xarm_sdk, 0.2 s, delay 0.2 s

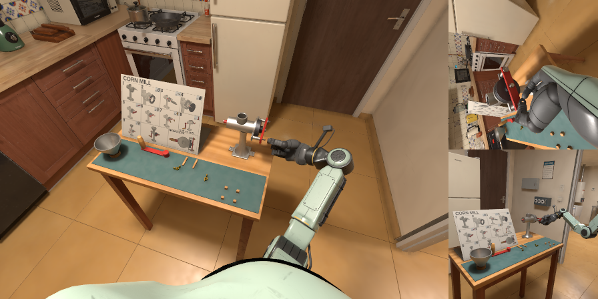R 652 185 163, -27 96 6, 61 22 -76, 5, tips 22 38 129, 24 70 131, 8 54 76, -14 51 67. Base. Head 31 49. Camera 97 41 739, 56 34 -75, 52 -85 0
arm.set_servo_cartesian([651.7, 184.6, 163.0, -85.6, -40.3, 12.6])
arm.set_gripper_position(36)
arm.move_thumb(22.2, 37.6, 129.0)
arm.move_index(24.2, 69.5, 131.2)
arm.move_middle(8.3, 53.8, 75.8)
arm.move_ring(-14.2, 51.3, 67.5)
base.move(0.0, 0.0, 0.0)
head.move(31.5, 48.8)

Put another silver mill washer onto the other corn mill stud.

arm.set_servo_cartesian([649.8, 193.2, 162.6, -85.4, -39.7, 12.4])
arm.set_gripper_position(0)
arm.move_thumb(22.8, 43.6, 126.6)
arm.move_index(25.2, 63.9, 127.6)
arm.move_middle(8.3, 53.9, 76.3)
arm.move_ring(-14.3, 51.4, 67.4)
head.move(31.3, 48.8)
